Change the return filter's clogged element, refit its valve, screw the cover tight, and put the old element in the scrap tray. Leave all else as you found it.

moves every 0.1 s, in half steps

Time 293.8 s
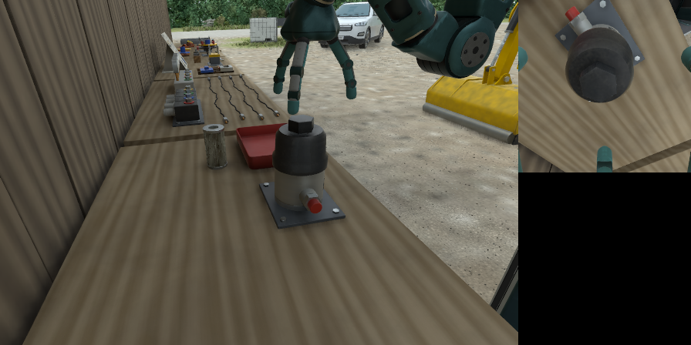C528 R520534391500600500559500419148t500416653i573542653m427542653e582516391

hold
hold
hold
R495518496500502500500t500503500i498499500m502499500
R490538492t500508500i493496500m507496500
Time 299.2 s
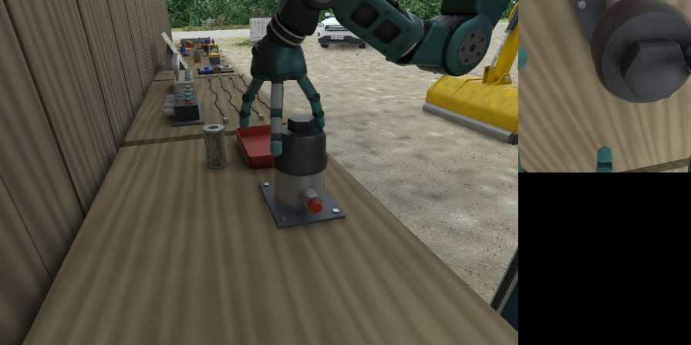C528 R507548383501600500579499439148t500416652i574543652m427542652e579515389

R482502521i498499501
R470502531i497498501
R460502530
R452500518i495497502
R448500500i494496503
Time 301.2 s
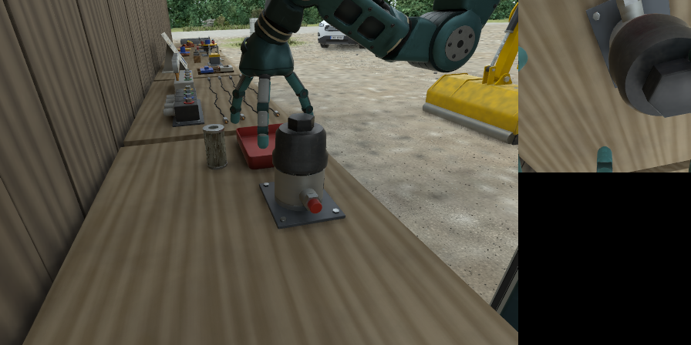C528 R500547390501600500579499439148t500416652i577545651m427542652e575513390

R451500501i496498502
R454500480
R462500467i493496503
R478500457i493496503
R494500447i492495503
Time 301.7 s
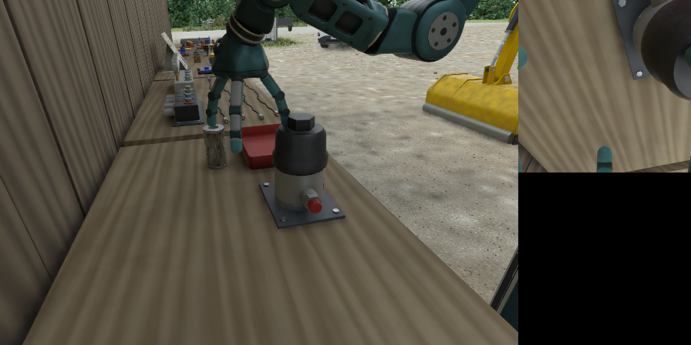C528 R490547383500600500580500440148t500416652i574543652m427542652e566508388

R516500447i494497502
R535502454i496498502
R548502472
R554504492
R552506514i501501500
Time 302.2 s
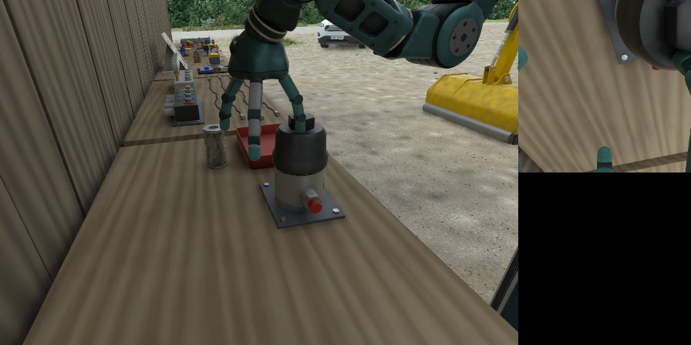C528 R499545375500600500580500440147t500416652i567538655m427542652e571511385

R548508531i504502498
R533508548i506504497
R514508560i507504497
R490504563i505503498
R471500552
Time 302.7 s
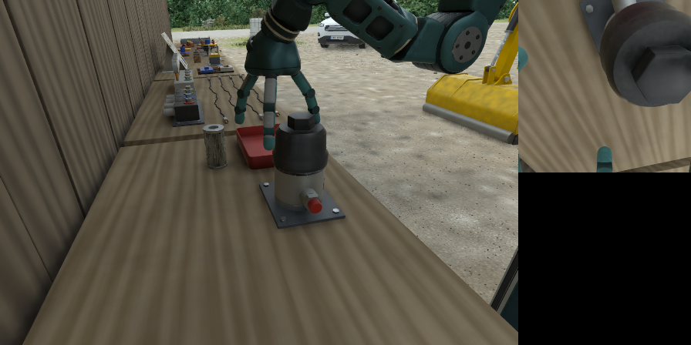C528 R503546387500600500579500439148t500416652i577544651m427542652e577514390

R457500530i498499501
R450500508i497498502
R454500487i495497502
R461500473i495497502
R473498458
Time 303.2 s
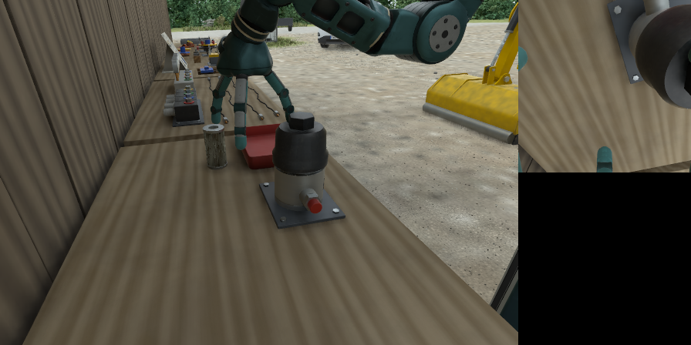C528 R491546386500600500580500440148t500416652i576544651m427542652e568509389

R488498448i493496503
R512502448i496498502
R529502453
R543502468
R552502486
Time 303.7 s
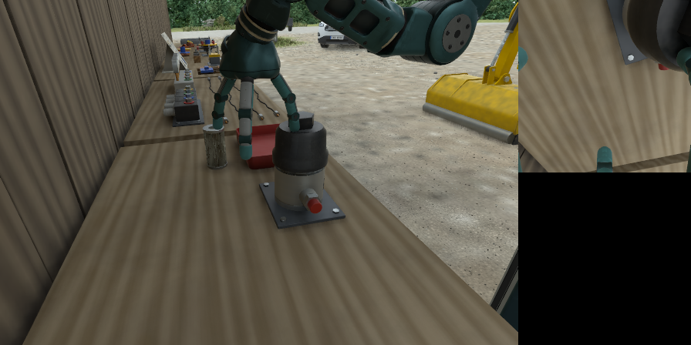C528 R496545375500600500580500440148t500416652i569540654m427542652e568509384

R555504508i501501500
R549506525i504502499
R536506534i506503498
R523504533i506504498
R518490521i505503498
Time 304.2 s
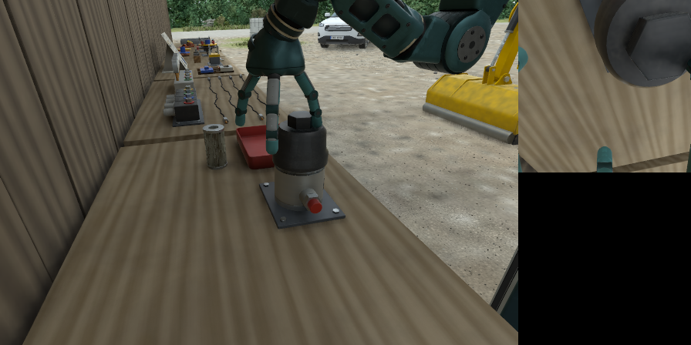C528 R506545380500600500579500439148t500416652i573542653m427542652e576513387

R520478509
R513482499i501500499
Ri499500500
hold
hold
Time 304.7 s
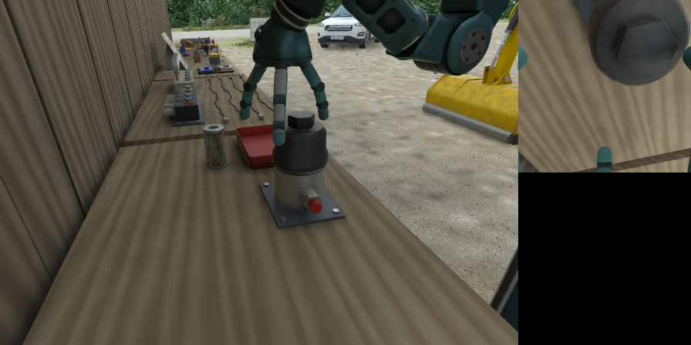C528 R508542380500600500579500439148t500416652i574543652m427542652e578514388

hold
R499500503
hold
R501500502
hold
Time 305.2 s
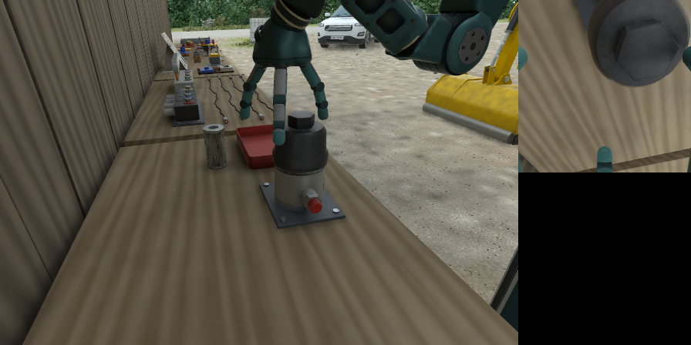C528 R508542380500600500580500439148t500416652i574542652m427542652e578514388

hold
hold
R515500516500510500500t500503500i497498500m503498500
R530502533500522500500t500509500i492495500m508495500
R540504541500528500500t500512500i490494500m511494500
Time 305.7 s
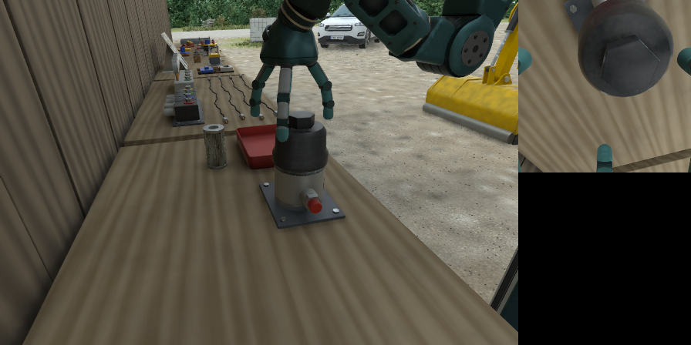C528 R512542385500600500573500431139t500422653i568539653m433539652e580515389

R541512542500532500500t500510500i490494500m510494500
R529540531500532500500t500507500i490494500m510494500
R515566516500530500500t500505500i490494500m511494500
R506564506502522499500t500505500i490494500m511494500
R501548502502516499500t500506500i490494500m511494500
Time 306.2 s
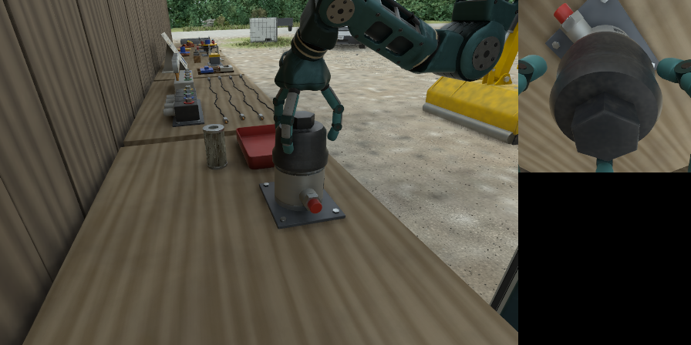C528 R517555391500600500553500415108t500434653i552530653m448530652e587518392

R500526500t500507500i490494500m511494500
R500508500t500508500i501500500m499500500
Rt500509500
Rt500509500
Rt500509500
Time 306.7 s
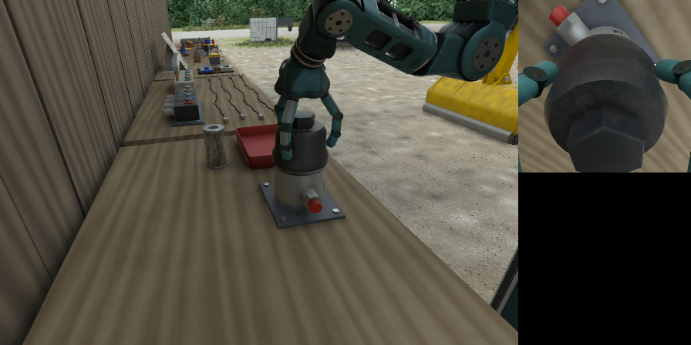C528 R517557391500600500551500414101t500444653i552530653m448530652e588518392

Rt500503500i490494500m511494500
Rt500510499i479488498m523487498
Rt500517498i470483495m531483495
Ri472484496m529484495
Ri473485496
R502500499500486500500i473485496
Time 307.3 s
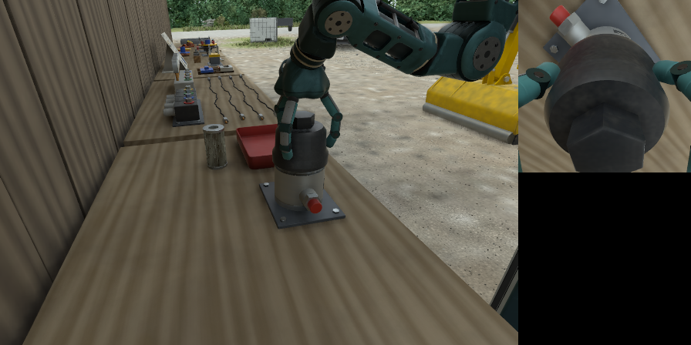C528 R517557391500600500551500414097t500446653i550529653m450529652e588518392

R502500499500460500500
R502500499500442500500i473485496
R502500499500434500500
R502500499499434498500
R503500501499434498500
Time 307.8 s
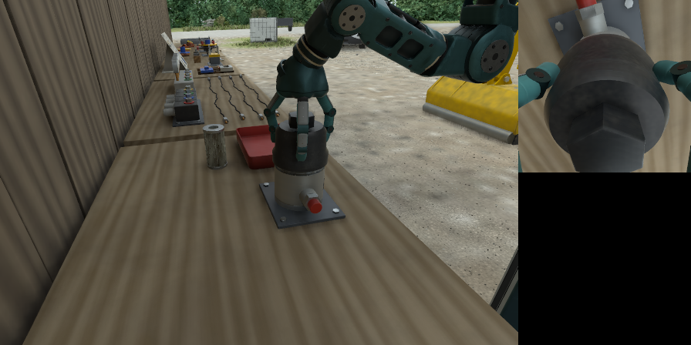C528 R517557390500600500586500449097t500445653i550529653m450529652e594519394

R503498501500448500500
R503492501
R503490501500494500500
hold
hold
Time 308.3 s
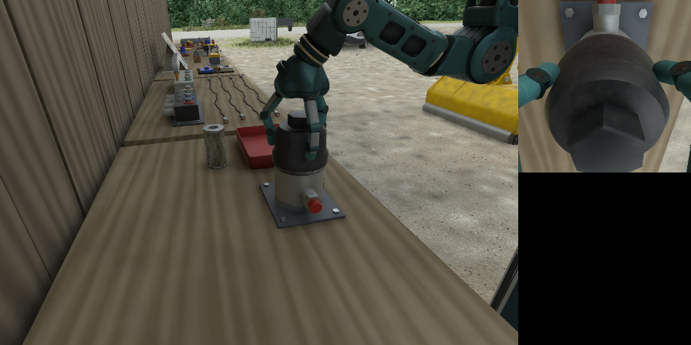C528 R517557390500600500595500470096t500445653i550529653m450529652e596520396

R503496501t500509499i486493499m515492499
R503500501500502500500t500501500i500500501m500500501
R503500501t500499500i501500500m499500500
R503500501500504500500t500499500i501501500m499501500
Rt500498500i501501500m499501500
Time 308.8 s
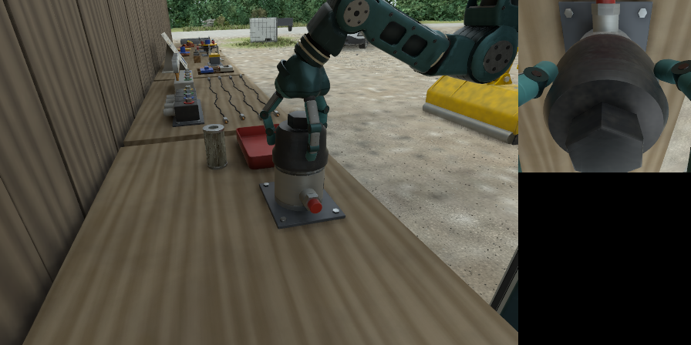C528 R517557390500600500595500469101t500443653i552530653m448530653e596519395

R501500502500510500500t500498500i502501500m498501500
R501500502499542498500t500492500i506503500m494503500
R500500500499576498500t500492500i504502500m495503500
R499500498500594500500t500495500m498501500
R497500499500596500500t500499500
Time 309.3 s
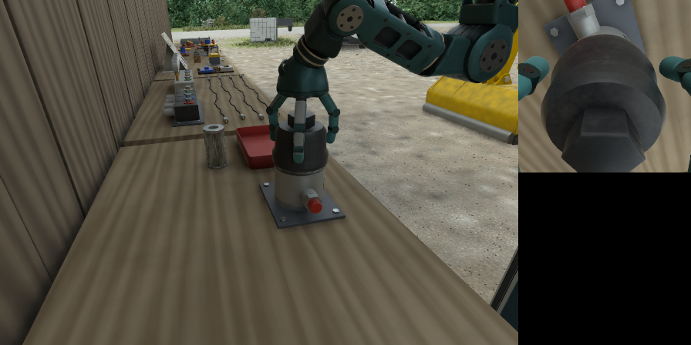C528 R518557391500600499569500428114t500435653i556532653m444533653e591518393

R497500499502596499500
R499500498502590499500
R500498500500556500500
R499498503500520500500
R501500502
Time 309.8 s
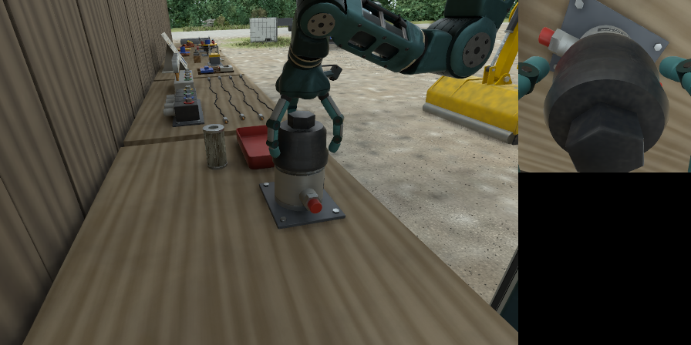C528 R517557391500600500514500401113t500435653i556532653m444532653e582516390

hold
hold
hold
R499500498
R500500496
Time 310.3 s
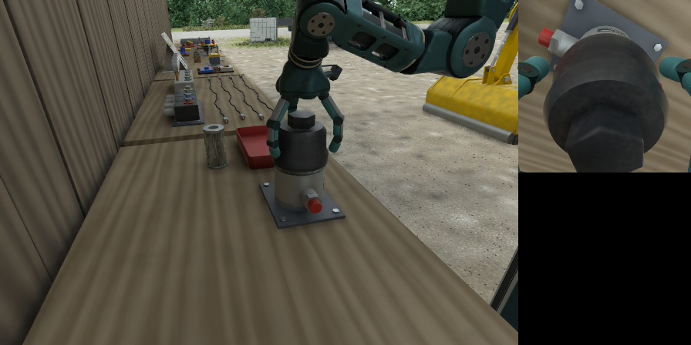C528 R517557391500600500515500401113t500435653i556532653m444532653e582516390

R501500497
hold
hold
Rt500506500i496498500m504498500
Rt500512500i492495500m509495500
Ri491495500m510494500
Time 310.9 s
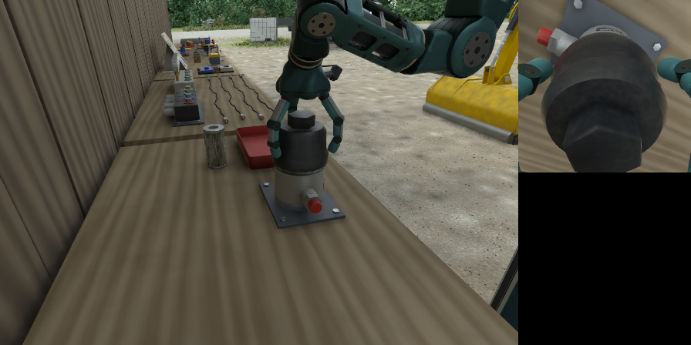C528 R517557390500600500515500401104t500441653i553530653m448530653e582516390

Rt500508500i491495500m510494500
Rt500501500m507496500
Rt500515499i476486497m524486497
Rt500529495i461477489m540477489
Rt500533494i457475486m544475486
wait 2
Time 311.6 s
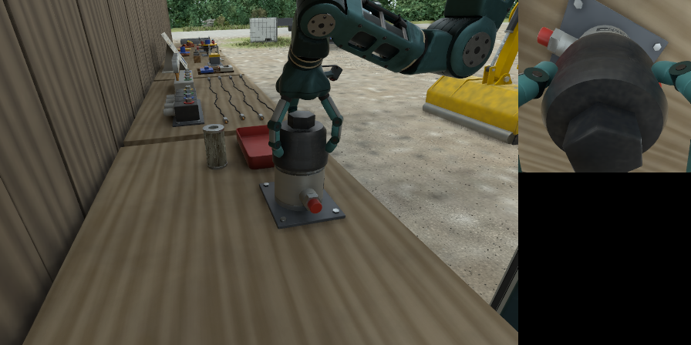C528 R517557390500600500515500401096t500444652i549528653m451528653e582516390

R500500500500468500500
R500500500500438500500
R500500500500426500500
R500500500500426500500
R500500500500426500500
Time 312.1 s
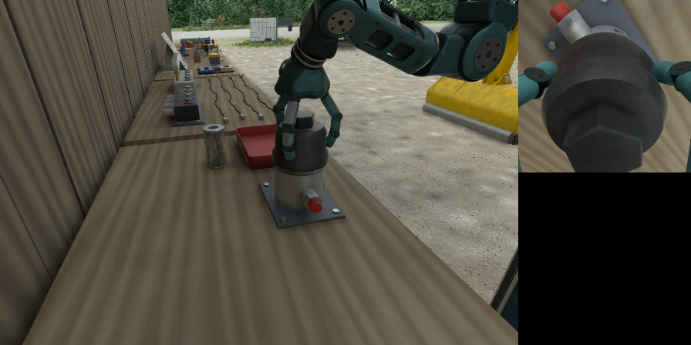C528 R517557390500600500561500421096t500444652i549528653m451528653e589518392

R500500500500426500500
R500500500500426500500
R500498500500432500500
R500494500500458500500
R500492500
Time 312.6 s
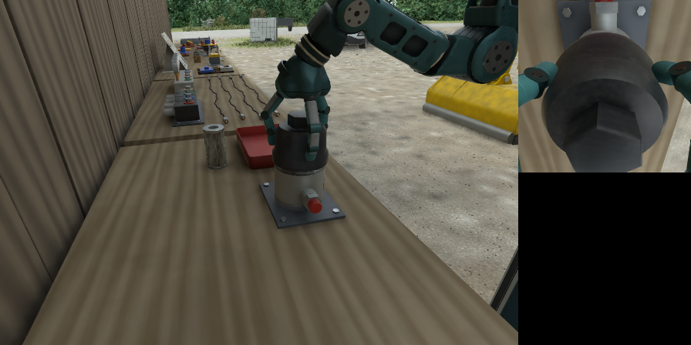C528 R518557390500600500595500469096t500444652i549528653m451528653e596519395

R500490500500498500500
hold
hold
R500496500t500516499i477486497m523486497
R500500500500502500500t500501500i500500501m500500501
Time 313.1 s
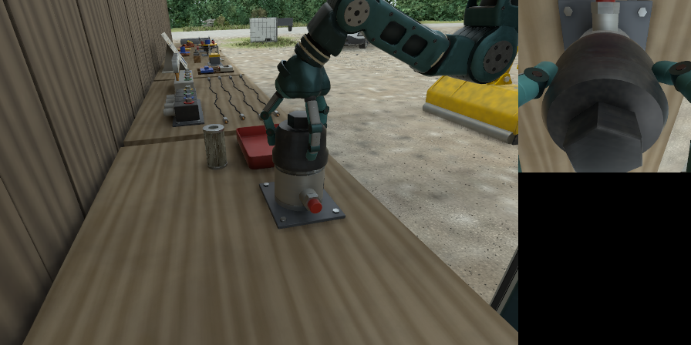C528 R518557390500600500595500470097t500444652i549528653m451528653e596519396

R500502500500504500500t500499500i501500500m499500500
Rt500498500i501501500m499501500
R500502500500502500500t500498500i501501500m499501500
R500502500500510500500t500498500i501501500m498501500
R502502499500542500500t500494500i505503500m495503500
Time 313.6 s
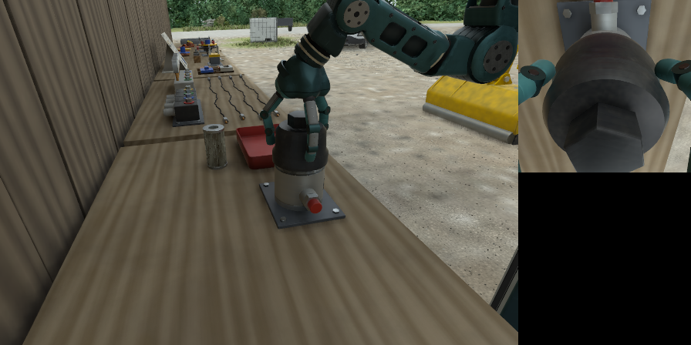C528 R517557390500600500593500462104t500440652i552530653m448530653e596519395

R502502499500576500500i506503499
R500500500500594500500i504502499
R500500500501596497500i501500500
R500500500501596497500
R497500499500590500500
